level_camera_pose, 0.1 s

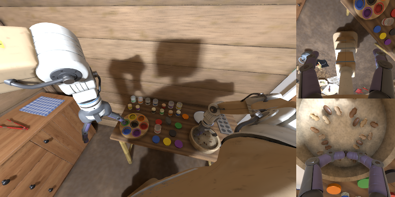R 392 724 380, 0 100 0, -90 0 -43, 2, tips 0 -10 130, 0 9 131. L -166 356 205, 0 100 0, 85 0 53, 126, tips 0 75 146, 0 -74 147. Base. Head -32 42. Camera 753, 0 67 74, 100 0 0
R598681345500600500410500457002t500500500i500500500 L458589301500600500585500553126t500500500i500500500 B500500500 E500500

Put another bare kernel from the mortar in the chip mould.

R598681345500600500410500457000t500503498i500496497
